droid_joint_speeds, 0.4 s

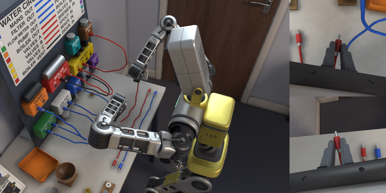R joints 118 34 -128 119 -95 98 -19, 393 -266 95, 12 -63 -76, -99 -14 -4, 13. L joints 108 24 -117 112 -99 102 -23, 418 194 86, 22 60 -77, 95 -31 3, 13. Torso joints 349. Base. Camera -33 853 1265, 22 -63 -75, -94 -35 2

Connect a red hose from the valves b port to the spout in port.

[0.39, 0.43, -0.01, 0.38, -0.36, -0.12, -0.62, 1.00, 0.46, -0.35, 0.16, 0.16, 0.23, -0.14, -0.17, 1.00, 0.000, 0.000, 0.000, 0.000]
